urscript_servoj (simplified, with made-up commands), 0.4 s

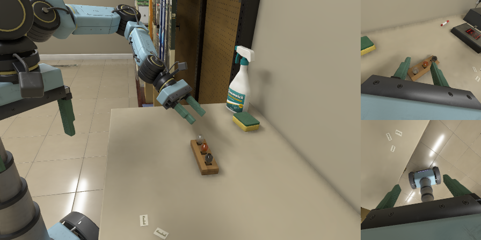R joints 96 17 -82 96 -83 99 -100, 416 -21 242, 0 0 -100, 0 -100 0, 110. L joints 34 87 -58 121 13 -35 -102, 475 418 124, 85 1 -53, 1 -100 0, 52. Torso joints 367. Camera 794 -171 492, -47 73 -50, 83 56 4
right: servoj([1.6707, 0.2943, -1.4320, 1.6710, -1.4573, 1.7274, -1.7494])
right: rq_move(0)
left: servoj([0.5934, 1.5152, -1.0188, 2.1196, 0.2200, -0.6187, -1.7773])
left: rq_move(134)
set_torso([0.367])

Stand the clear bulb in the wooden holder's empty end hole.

left: servoj([0.6041, 1.6679, -0.9996, 2.3234, 0.2497, -0.6846, -1.7099])
left: rq_move(117)
